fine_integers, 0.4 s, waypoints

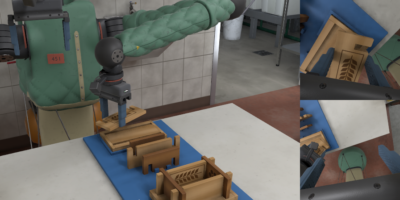R 719 -122 337, 0 0 -100, 0 -100 0, 110. L 667 63 81, 1 0 -100, -86 -51 -1, 61. Camera 1665 -174 597, -86 31 -41, 34 94 0
71908,-12218,33709,31403,-3,-37,11000,66700,6255,8095,-27263,15534,-147,6121

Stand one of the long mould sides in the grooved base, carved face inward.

71896,-12278,33714,31403,-5,-17,11000,68279,6623,16733,-32510,12308,-579,5135
